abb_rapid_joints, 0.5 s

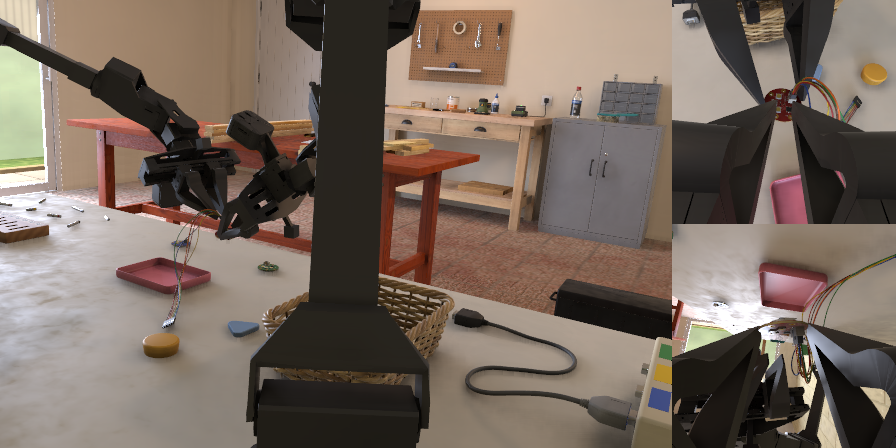R joints 40 23 98 67 48 -113, 368 -35 105, -11 80 -59, -96 -25 -16, 34. L joints 43 26 89 61 47 86, 371 -4 120, -10 -78 -61, -98 17 -5, 11. Camera -191 -655 317, 77 59 -23, 62 -78 6
T_ROB_R: MoveAbsJ [39.6,22.8,98.4,67.2,47.7,-113.2], vmax, fine, tool0;
T_ROB_R: g_MoveTo 33.6;
T_ROB_L: MoveAbsJ [43.5,26.1,88.9,60.5,47.3,85.6], vmax, fine, tool0;
T_ROB_L: g_MoveTo 11.2;

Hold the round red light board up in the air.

T_ROB_R: MoveAbsJ [37.7,24.1,100.1,76.6,50.9,-121.7], vmax, fine, tool0;
T_ROB_R: g_MoveTo 23.6;
T_ROB_L: MoveAbsJ [44.3,24.9,91.9,63.2,43.3,80.7], vmax, fine, tool0;
T_ROB_L: g_MoveTo 11.6;
